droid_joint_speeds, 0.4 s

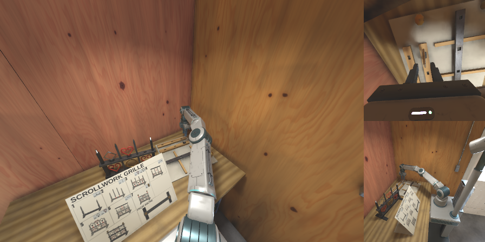R joints 47 76 56 35 -53 83 -95, 662 -395 139, 2 0 -100, -97 24 -2, 31. Torso joints 597. Base. Camera -3 98 790, 69 -48 -54, -57 -82 0

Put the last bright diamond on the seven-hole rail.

[-0.01, 0.02, 0.00, -0.05, 0.01, 0.02, -0.03, 0.72, 0.000, 0.000, 0.000, 0.000]
